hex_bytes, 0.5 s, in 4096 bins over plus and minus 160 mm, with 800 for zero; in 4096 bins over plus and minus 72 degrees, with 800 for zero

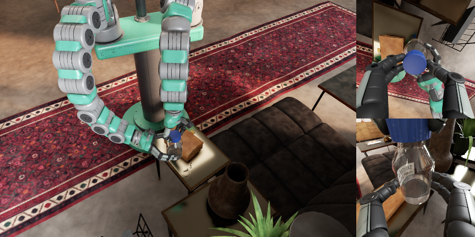R -23 885 597, 94 31 -16, -17 -1 -99, 61, tips 0 -41 145, 12 37 147, -12 38 147. L -15 789 597, 0 100 0, -63 0 -77, 37, tips 0 27 145, 12 -28 146, -12 -28 146. Camera 1511, 0 75 66, 100 0 0

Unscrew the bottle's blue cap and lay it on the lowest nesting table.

7FE8017FB800800800A138008008008008008008008008007FA8027D98007FD5D8D24800800800800800800800800800
